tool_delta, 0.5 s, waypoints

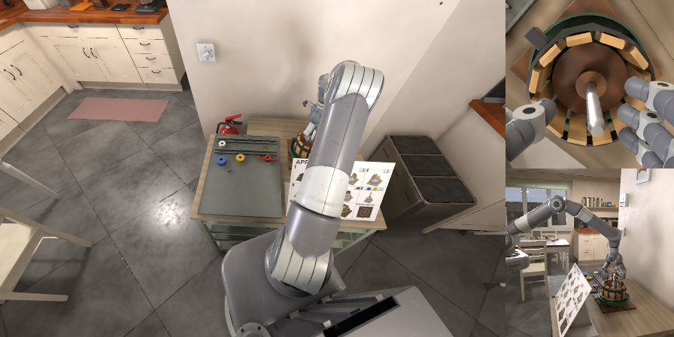R 320 720 740, 3 100 3, 75 -5 66, 63, tips 0 -47 176, 30 44 179, 0 40 178, -30 45 178. Base. Camera 907, 0 81 58, 100 0 0

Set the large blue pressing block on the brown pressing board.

R500500494500500500502t500498502i500508502m500507502r500507503 B500500500
